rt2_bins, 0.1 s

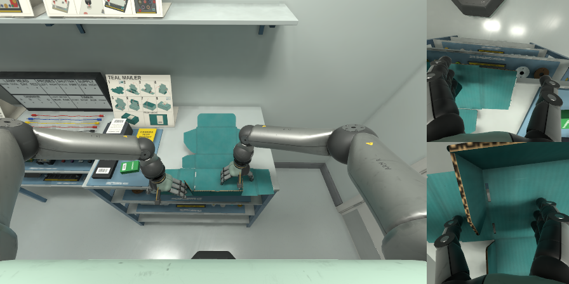R 502 -112 868, 0 1 -100, 2 100 1, 126, tips 0 -73 145, 23 71 147, 0 71 147, -23 70 146. L 429 212 883, 0 -1 -100, 0 100 -1, 126, tips 0 85 139, 23 -83 142, 0 -83 141, -23 -82 142. Base. Head 0 52. Camera 129 2 1640, 61 0 -79, 0 -100 0

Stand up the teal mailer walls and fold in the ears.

0 128 128 128 128 128 128 30 128 128 128 128 128 128 128 128 128 128 128 128 139 121 127 128 128 128 1 128 128 128 128 128 128 128 128 128 128 128 128 128 128 128 128 128
